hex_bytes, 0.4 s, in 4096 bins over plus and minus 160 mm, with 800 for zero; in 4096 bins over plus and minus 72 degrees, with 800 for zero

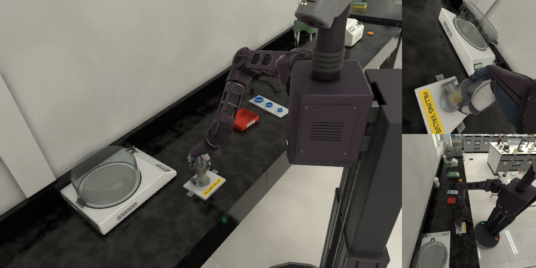R -93 874 939, 1 100 0, -98 1 21, 47, tips 14 10 104, 17 70 105, 3 70 105, -11 62 102, -23 65 92. Base. Camera 970, -6 60 79, 99 10 0

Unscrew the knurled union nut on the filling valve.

80D7F77FC7F77F82B499B7F77DB80D80681680A8008008007FE81280B800800800800800800
